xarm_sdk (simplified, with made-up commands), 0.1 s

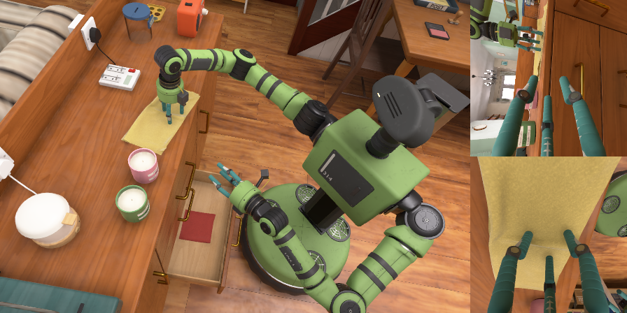R 408 -530 600, 0 -1 -100, -98 21 -1, 57. L 406 -247 602, 10 -98 -18, -66 7 -75, 41. Camera 713 75 1383, -41 -37 -83, -79 59 13
right.set_servo_cartesian([407.5, -530.2, 600.1, -179.7, -0.2, -102.2])
right.set_gripper_position(471)
left.set_servo_cartesian([405.8, -246.9, 601.7, -103.4, -39.5, -165.3])
left.set_gripper_position(338)

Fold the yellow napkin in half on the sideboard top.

right.set_servo_cartesian([409.6, -529.4, 598.1, -179.7, -0.2, -102.2])
right.set_gripper_position(570)
left.set_servo_cartesian([405.9, -247.1, 601.5, -103.6, -39.5, -165.2])
